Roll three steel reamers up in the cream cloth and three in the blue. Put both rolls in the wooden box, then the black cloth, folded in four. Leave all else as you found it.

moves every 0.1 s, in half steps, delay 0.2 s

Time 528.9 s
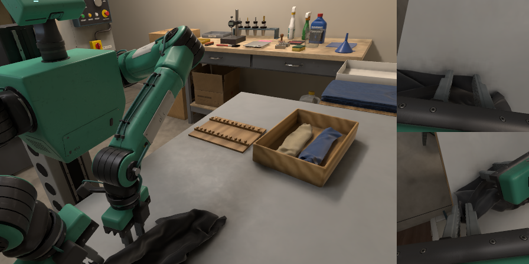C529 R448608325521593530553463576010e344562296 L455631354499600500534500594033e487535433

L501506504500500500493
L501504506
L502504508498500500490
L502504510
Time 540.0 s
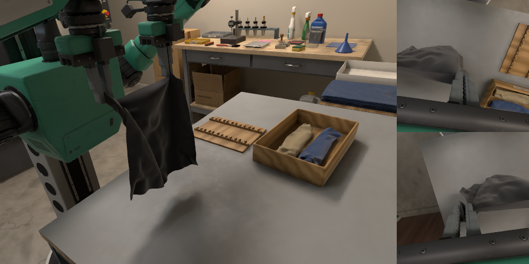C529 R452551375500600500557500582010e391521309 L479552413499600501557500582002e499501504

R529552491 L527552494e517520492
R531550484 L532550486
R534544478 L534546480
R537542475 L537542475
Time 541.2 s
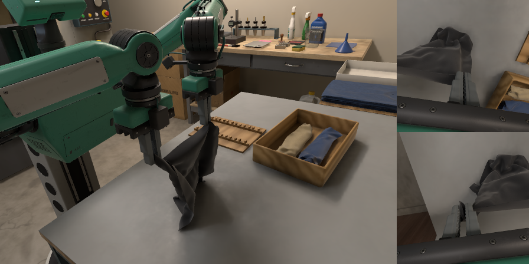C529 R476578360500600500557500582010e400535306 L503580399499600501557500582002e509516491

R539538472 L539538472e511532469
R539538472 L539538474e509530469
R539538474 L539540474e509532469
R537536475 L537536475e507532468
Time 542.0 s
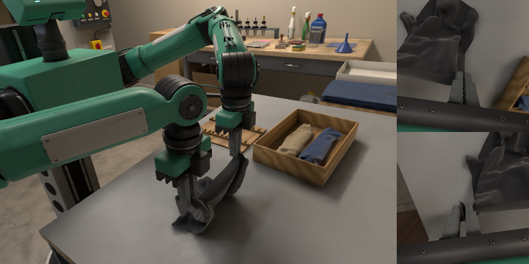C529 R493596347500600500557500582010e408544307 L520598387499600501557500582002e512528479

R525526484 L525526484
R518516490 L516518490
R509510496 L509510496
R504502499 L504502499
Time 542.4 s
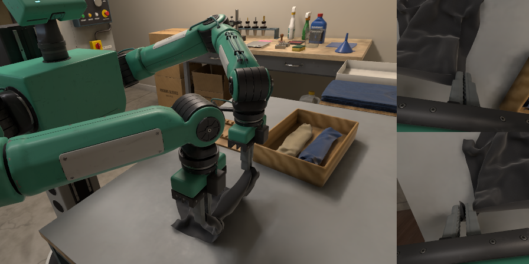C529 R499602343500600500557500582010e412548308 L526604383500600501557500582002e513533474

hold
L499498502
hold
hold
R495498503498498500500 L495498505
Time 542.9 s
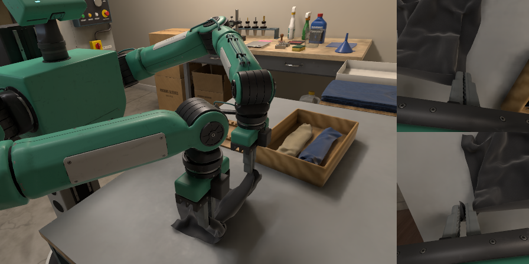C529 R499602343500600500557500582010e412548308 L526604383500600500557500582002e513534474

R490498509498496500500 L490498509
R479498515500494500500 L481496515
R472498519500492500500 L472498519
R464498523500488500500 L465500525e502490518
R459500528500486500500 L461502528e501486520
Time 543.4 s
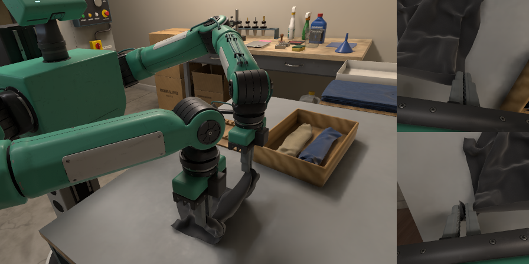C529 R496603345500600499554500584010e410548307 L523604385500600500557500582002e513533477

R458504531502486500500 L458504531
R456510531500486502500 L456510533
R454514531500484502500 L454514533
R454518531500484500500 L454516533
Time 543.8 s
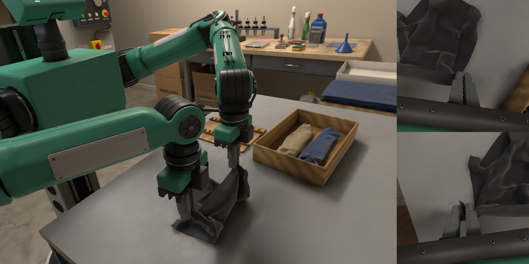C529 R488603351501600500546500589010e405549305 L515605390500600500557500582002e514530482

R454520531500484500500e484506492 L454520531e502496516
R454522531500484502500e488504495 L454524531
R456526531500484502500 L456526531
R457530529500484500500 L458530532
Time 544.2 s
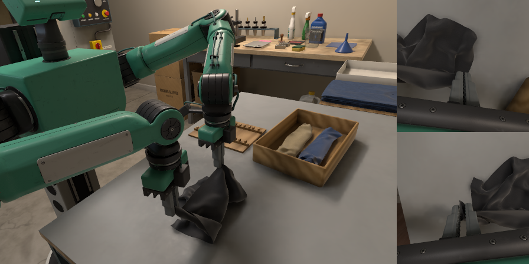C529 R478608357500600499534501594010e402550303 L505610397500600500557500582002e514528487

R459530528502484500500 L458532531
R459530528502484500500 L459532528
R459530526500484500500 L461530528
R461530526500484502500 L463530527e502504501
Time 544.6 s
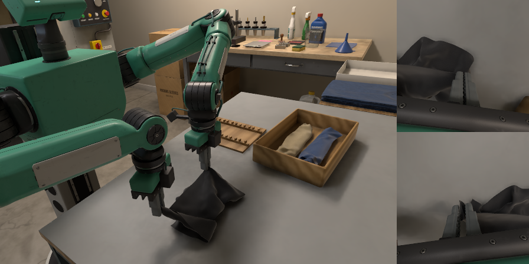C529 R469615363500600500523500597010e399553301 L496616403500600500557500582002e515530489

R465530527500484502500 L463530525
R467528524500486500500 L467526524
R470526520500486500500 L470524521
R474524519500488500500 L476520518
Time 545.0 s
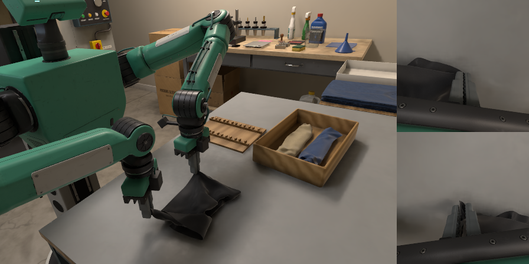C529 R461622369500600500510500600010e398557301 L488624409500600500557500582002e516531490

R479518515500490500500 L479514515
R482514512500490500510 L484510512
R487510507500494500505 L490504509
R493506504500496500511 L493502506
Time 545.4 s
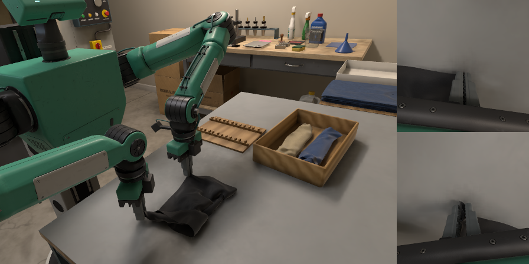C529 R456626371500600500502500600011e397559300 L484627412500600500557500582002e516532490

R497502503
hold
hold
R499498502500500500514
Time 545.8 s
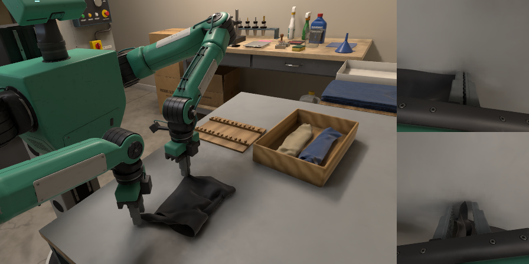C529 R455628372500600500499500600030e397560300 L483628413500600501557500582002e516532490

R499496502
R498492500500500500505
R498486500
R498480500e498482500
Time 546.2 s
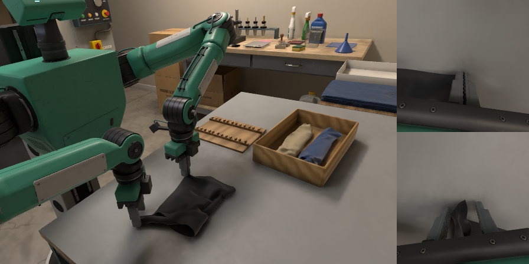C529 R455627372500600500499500600049e397560300 L483628413500600501557500582002e516532490

R498472499500502500500e496478501
R498468499500506500500e496486501 L499498502
R495470497500512500500
R493472497500518500495
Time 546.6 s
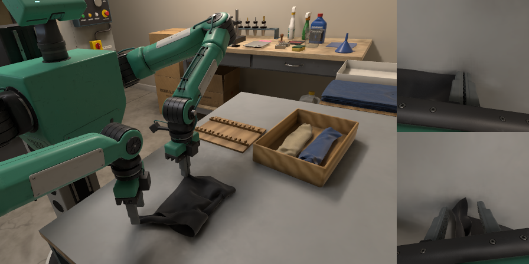C529 R455622371500600500501500600049e396556300 L483628413500600500557500582002e516532490

R493472496498526500500
R493474496498530500491
R491474496500534500500
R490474494500534498497
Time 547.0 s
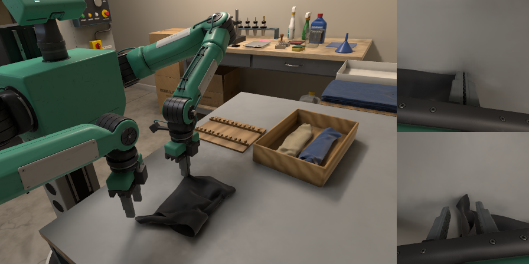C529 R454617370500600499519501598040e394553299 L482628413500600501557500582002e516532490

R492474494500534498500
R491476496500534500500e490484500
R491478496500532500500
R493480496500526500497
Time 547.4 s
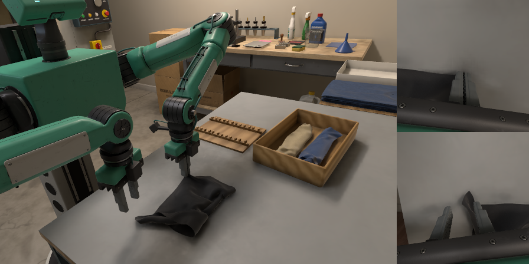C529 R452612369500600500541500591037e390551299 L482628413500600501557500582002e516532490

R495484497500518500500
R498490499500512500500
hold
hold
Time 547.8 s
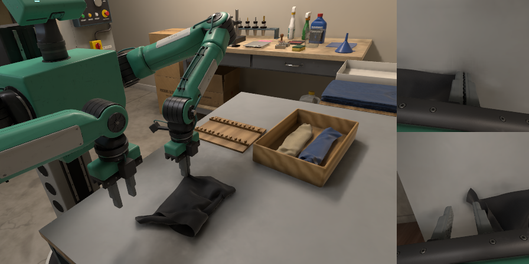C529 R451608368500600500556500583034e388549298 L482628413500600501557500582002e516532490

hold
R499502504500496500500
R501506506500490500500
R503512505500482500500
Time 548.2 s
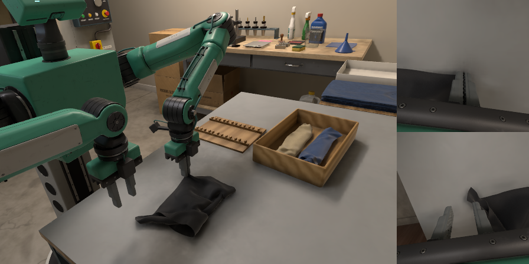C529 R451608368500600500557500582034e388549298 L482628413500600501557500582002e516532490

R506518507500476500500
R506524509500472500500
R506524509498470500500
R508524508498470500500
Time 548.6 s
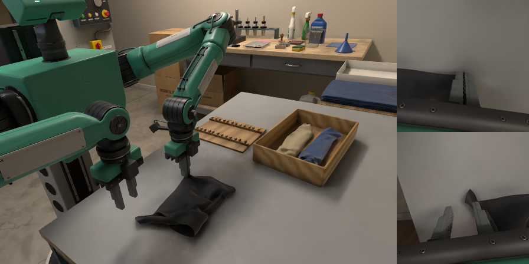C529 R452612369500600500544500590034e391552299 L482628413500600501557500582002e516532490

R508524508500470500500e515512503
R506524509500472500500e515508505
R506522507500476500500
R503524505500482500500
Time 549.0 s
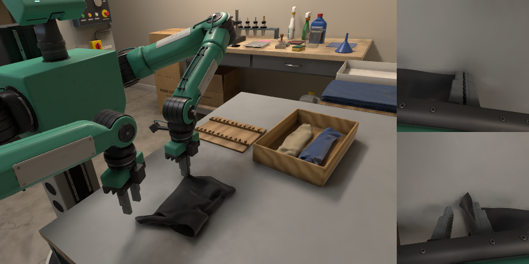C529 R454618370500600500521501598034e394554300 L482628413500600501557500582002e516532490

R501524504500490500500
R499524504
R499522502
R499522502
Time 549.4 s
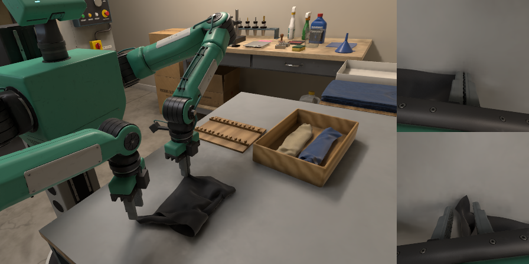C529 R455623371500600500512501599034e396557300 L482628413500600501557500582002e516532490

R498520500
R498516500
R499510502
hold
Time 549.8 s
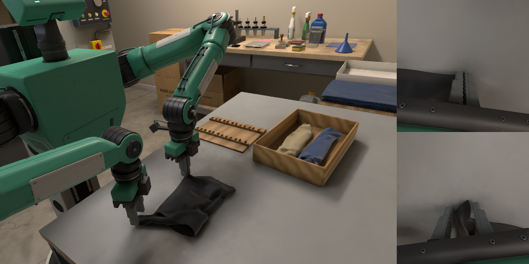C529 R455628371500600500512501599034e396559300 L482628413500600501557500582002e516532490

hold
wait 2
R498500500
R498502500
R499504502
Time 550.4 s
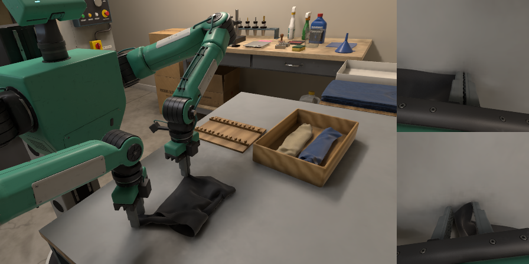C529 R455629371500600500512500599034e396560300 L482628413500600501557500582002e516532490

R500504502
R500504502
R500504500500500500490
hold
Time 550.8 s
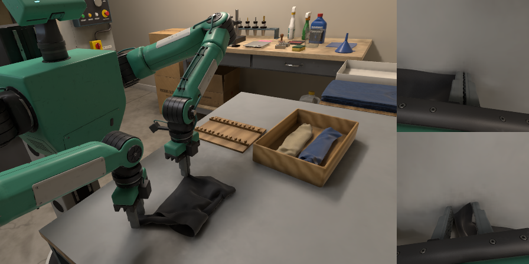C529 R455630371500600500512500599034e396560300 L482628413500600501557500582002e516532490

R500502500
R500502500500500500504
hold
hold
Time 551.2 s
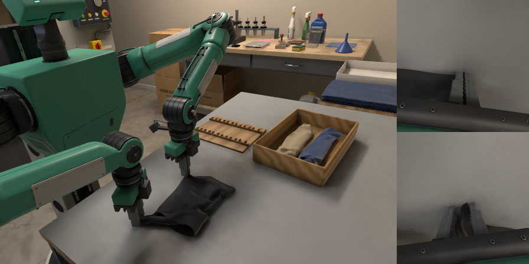C529 R455630371500600500512500599027e396560300 L482628413500600501557500582002e516532490

R500502502498500499492
hold
hold
R499502502500500500503
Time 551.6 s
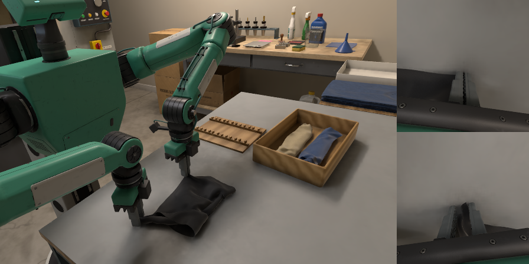C529 R455630371500600500512500599020e396560300 L482628413500600501557500582002e516532490

R499504502500500500496
hold
R498502500
hold
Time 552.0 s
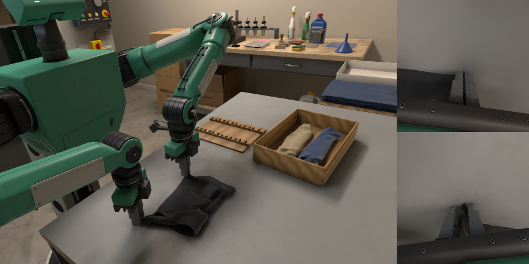C529 R455630371500600500512500599016e396561300 L482628413500600501557500582002e516532490

R498502500498500500492
R498502500498500500492
R500502502500500500495
R500502502500500500495
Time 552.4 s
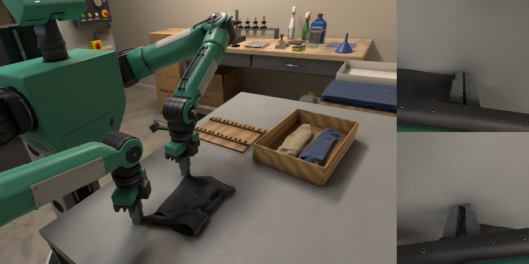C529 R455630371500600500512500599010e396560300 L482628413500600501557500582002e516532490

hold
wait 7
R500498500
R500496500500498500500
R498492500500494500500
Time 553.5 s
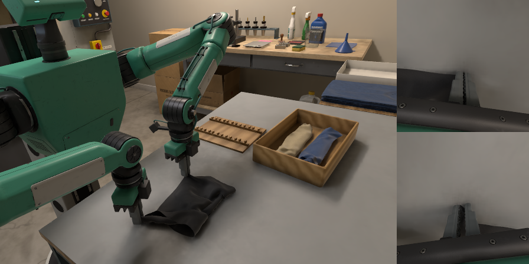C529 R455630371500600500512500599009e396561300 L482628413500600501557500582002e516532490

R498490500500494500500
R498488499500494500500
R500486498498494500500
R498486500498494500500
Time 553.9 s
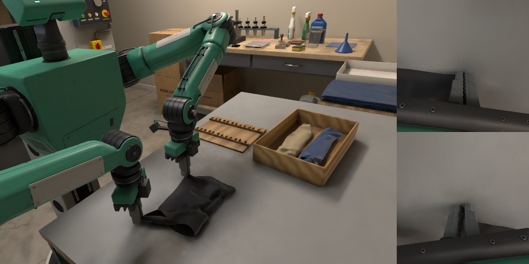C529 R455628370500600500507500600008e395560299 L482628413500600501557500582002e516532490

R498488500500494500500
R497490497500492500500
R499488496500492500500
R499488496500492500500
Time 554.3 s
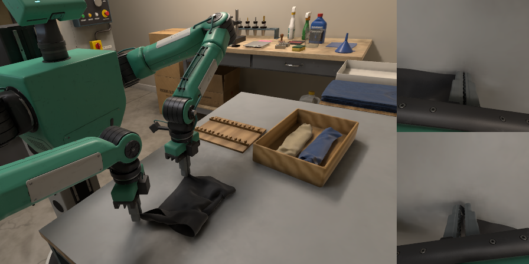C529 R454626370500600500502500600008e395559299 L483628413500600501557500582002e516532490

R499488496500490500500
R499488496500488500500
R499488494500488500500
R497490495500488500500
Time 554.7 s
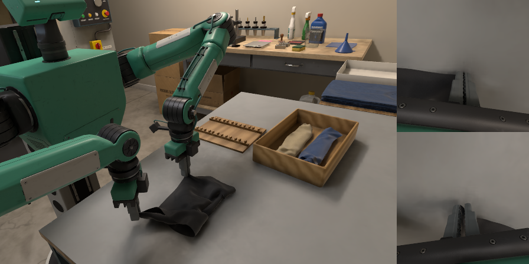C529 R454624369500600500495500600008e393558299 L482628413500600501557500582002e516532490

R497490495500488500500
R499490494500486500500
R499492494500484500500
R496492493498484500500
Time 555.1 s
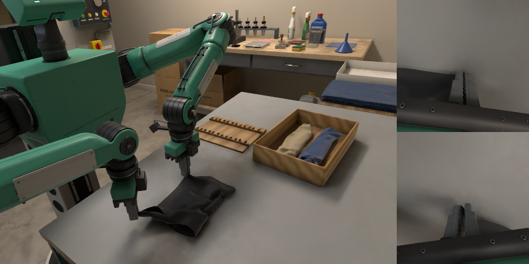C529 R454621367500600500483500599008e391557298 L482628413500600501557500582002e516532490

R496492493498486500500
R496494493500482500500
R494496493500474500500
R492500494500472500500
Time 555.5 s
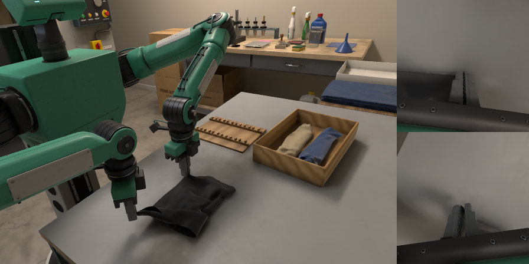C529 R454620365500600500470500595008e390557298 L482628413500600501557500582002e516532490

R493506497500474500500e493500497
R494506499500480500500
R494504499500486500500
R496502499500490500500
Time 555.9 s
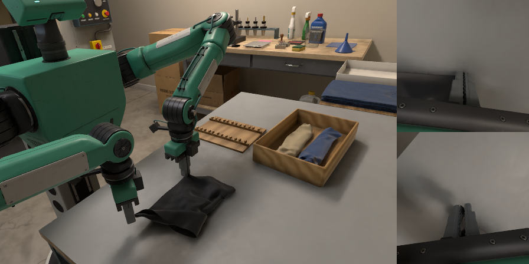C529 R452621364500600500455500589008e388557297 L482628413500600501557500582002e516532490

hold
hold
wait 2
R500496502 L500494502
R500492502500502500500 L502488500
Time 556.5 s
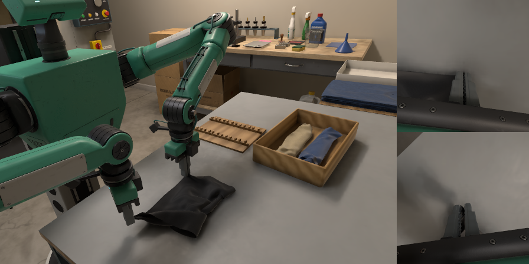C529 R452622364500600500451500587008e387557297 L482628413500600501557500582002e516532490

R502486501500504500500 L504478499
R504480501500504500500 L506470499
R504476501500506500500 L508462498
R506470501500508500500 L509456496
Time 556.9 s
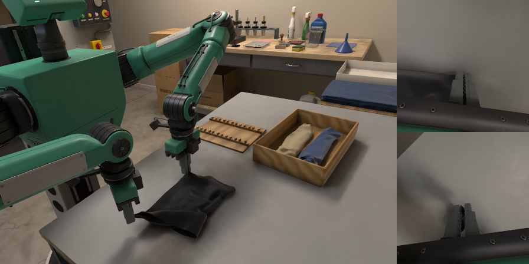C529 R453619363500600500452500588008e387556297 L483624412500600501557500582002e516531491

R506464501498506500500 L510452498
R504458501498506500500 L508448500e493478512
R503450503500506500500 L502444501e491476513
R501442504 L499440502e489474513
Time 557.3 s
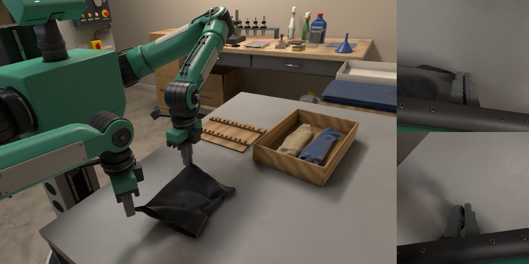C529 R454612363500600499457500590008e388553298 L486614412500600500557500582002e514526494

R499438504500504500500 L497438503e489474515
R499436504 L499436504e489476515
R500436502500504500500 L499436504e489476515
R500438502 L499436504e489478513
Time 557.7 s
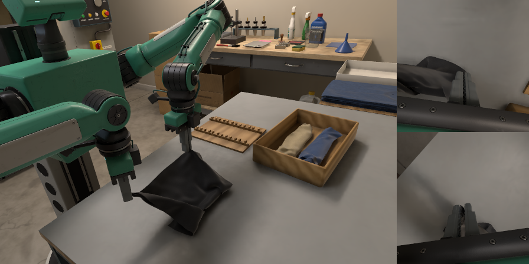C529 R454599364500600500459500591008e387547299 L486601412500600500557500582002e512520497

R499436504500504500500 L497436505e489478513
R499436504498504500500 L497436505e489478513
R499436504500504500500 L495438505e488478511
R497438507500504500500 L495436505e488478511
